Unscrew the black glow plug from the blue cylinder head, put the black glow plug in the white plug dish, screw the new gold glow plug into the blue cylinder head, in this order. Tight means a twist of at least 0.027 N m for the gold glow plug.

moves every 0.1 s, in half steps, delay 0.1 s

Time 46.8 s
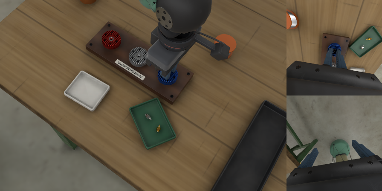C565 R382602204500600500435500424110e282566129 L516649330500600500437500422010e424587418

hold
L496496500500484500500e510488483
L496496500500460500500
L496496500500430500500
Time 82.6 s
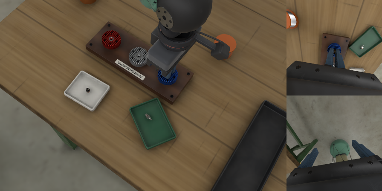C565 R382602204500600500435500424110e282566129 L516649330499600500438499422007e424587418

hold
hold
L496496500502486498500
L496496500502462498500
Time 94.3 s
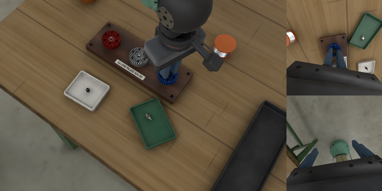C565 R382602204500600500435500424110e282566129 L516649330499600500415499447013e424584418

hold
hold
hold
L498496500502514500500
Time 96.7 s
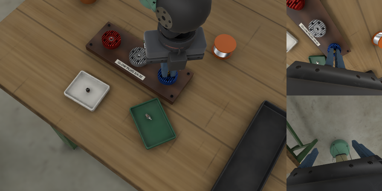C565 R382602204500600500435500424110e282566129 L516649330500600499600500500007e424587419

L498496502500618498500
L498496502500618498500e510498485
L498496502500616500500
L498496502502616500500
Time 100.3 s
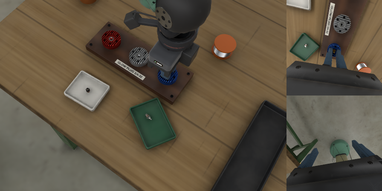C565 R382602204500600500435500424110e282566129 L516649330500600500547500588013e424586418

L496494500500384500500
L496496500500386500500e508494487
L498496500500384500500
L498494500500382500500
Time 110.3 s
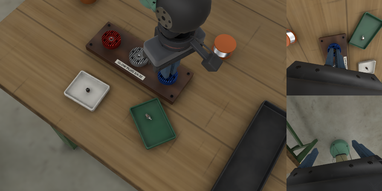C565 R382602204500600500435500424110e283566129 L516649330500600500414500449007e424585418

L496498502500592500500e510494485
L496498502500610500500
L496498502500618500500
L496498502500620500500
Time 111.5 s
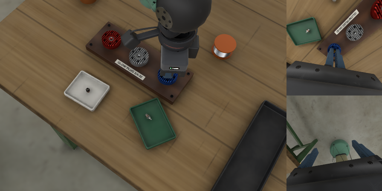C565 R382602204500600500435500424110e282566129 L516649330500600499517501599007e424586418

L498498502500618498500
L500498500502618498500
L500498500502616498500e510500485
L498498498500620500500
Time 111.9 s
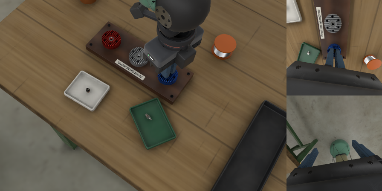C565 R382602204500600500435500424110e283566129 L516649331500600500584500555007e424586419

L498498500500618500500e508496487
L496498500500616500500
L496498500500618500500
L496498500500618500500e507500489
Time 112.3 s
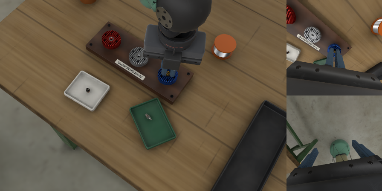C565 R382602204500600500435500424110e283566129 L516649330500600500596500474007e424586418

L496498500500616500500
L496498502500618500500e510496485
L496498502500616500500
L498498502500618500500e508496487
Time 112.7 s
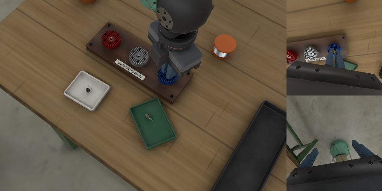C565 R382602204500600500435500424110e282566128 L516649330500600500545500411007e424587418

L498498502500616500500
L498496502500616500500
L498496502500608500500e510498485
L498494500500566500500
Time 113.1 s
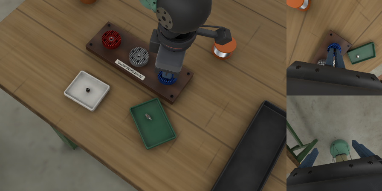C565 R382602204500600500435500424110e283566129 L516649330499600500463500407007e424587418

hold
L498496500500504500500
hold
hold
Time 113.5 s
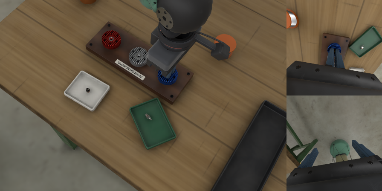C565 R382602204500600500435500424110e283566129 L516649330499600500438500422005e424587418

L498496500500500498510
L498496500500500498508
hold
hold
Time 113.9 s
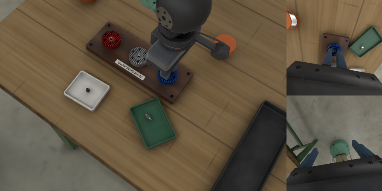C565 R382602204500600500435500424110e283566129 L516649330500600500438500422014e424587418

L496494500500494500500
L496494500500476500500
L496496500500452500500
L498496500500424500500
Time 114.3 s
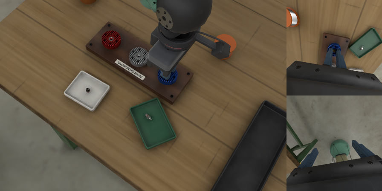C565 R382602204500600500435500424110e282566128 L516648330500600500443500418013e424587418

L498496500500404500500e508496487
L498496500500396500500
L496494500500392500500e508492487
L496496502500390500500
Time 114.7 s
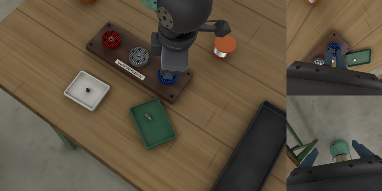C565 R382602204500600500435500424110e282566128 L516649330499600500502500400013e424587418

L498496500500394498500
L498500500500394500500e508496487
L496500500500402500500
L496500500500440500500
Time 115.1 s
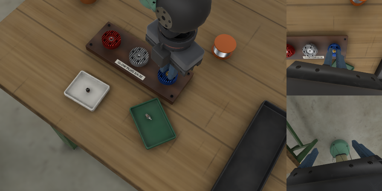C565 R382602204500600500435500424110e282566128 L516649330500600499572500431013e424586419

L496500500500476500500
hold
hold
L496500498500502500487
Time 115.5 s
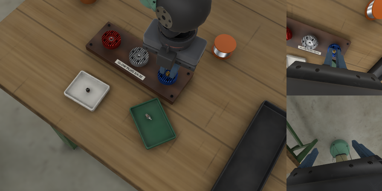C565 R382602204500600500435500424110e282566129 L516649331500600500588500453013e424586419

hold
hold
hold
L496502500500506500500
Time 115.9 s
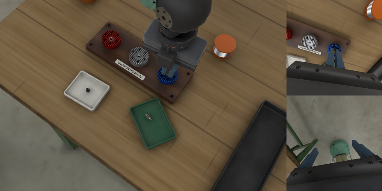C565 R382602204500600500435500424110e282566128 L516648331500600500588500453005e424586418

L496502500500524500500
L496502500500548500500
L496502500500578502500e508496487
L496502500500598502500
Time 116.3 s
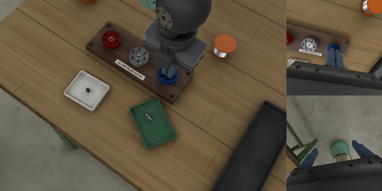C565 R382602204500600500435500424110e283566129 L517648330500600500579500439005e424587418

L494502499500608500500
L496502500500610500500e510500485
L496502502500610500500
L496502502500610500500
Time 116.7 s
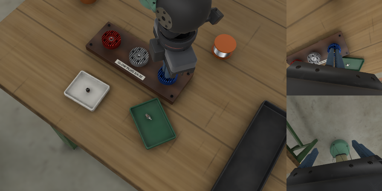C565 R382602204500600500435500424110e283566129 L516648330500600500519500402005e424587418

L496500502500610500500e507500489
L496498502500600500500
L498498502500564500500
hold
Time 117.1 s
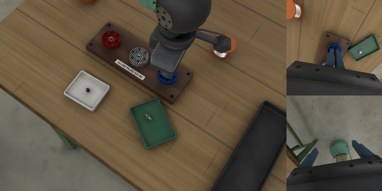C565 R382602204500600500435500424110e283566129 L516648330500600500447500415005e424587418

hold
L498498500500502500510
L498498500500502500509
hold
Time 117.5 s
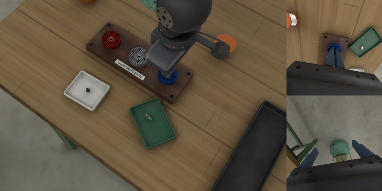C565 R382602204500600500435500424110e283566129 L516648330499600500438499421005e424587418

hold
hold
L496496500
hold
L496494500
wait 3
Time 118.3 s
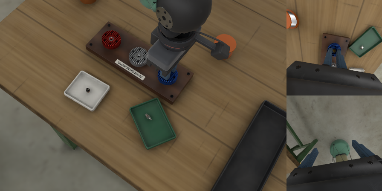C565 R382602204500600500435500424110e282566128 L516648330500600500438500422014e424587418

L498496502
hold
L498496500500486500500
L496496500500464500500
L496498500500434500500e508492487
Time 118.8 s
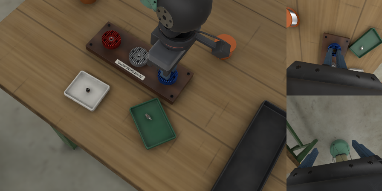C565 R382602204500600500435500424110e282566128 L516648330500600500443499418014e424587418

L498500500500408500500
L498500500500422500500
L496500502500462500500
L496500502
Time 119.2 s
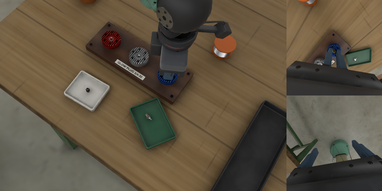C565 R382602204500600500435500424110e282566128 L517649330500600499492499400014e424587418

hold
L496500500500500500486
hold
hold
hold
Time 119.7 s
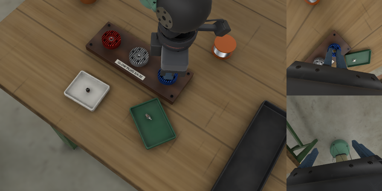C565 R382602204500600500435500424110e283566128 L516649330500600500494500400007e424587418

L496502502
L496502502502514500500
L496502502502536500500
L496500502500566500500
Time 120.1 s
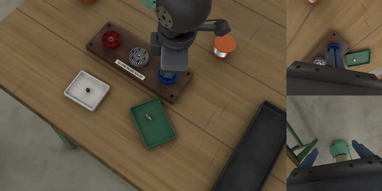C565 R382602204500600500435500424110e283566128 L516649330500600500491500400005e424587418

L496498502500594500500e510496485
L496498502500582500500
L498498502500542500500
hold
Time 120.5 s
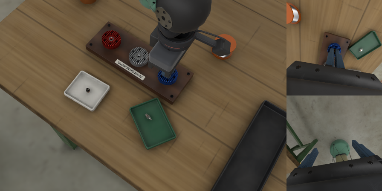C565 R382602204500600500435500424110e283566129 L516648330500600500442500419005e424587418

hold
L498498500502502500510
L498498500502502500509
hold
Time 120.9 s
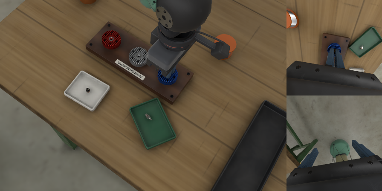C565 R382602204500600500435500424110e283566129 L516648330499600500438500421005e424587418

hold
hold
L496496500
L496494500
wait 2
L498492500498500500512
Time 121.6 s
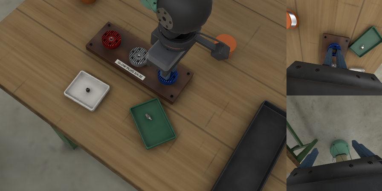C565 R382602204500600500435500424110e282566128 L516649330499600500438500422014e424587418

L498476500
L498456502
L496430500
L496414500e510476481
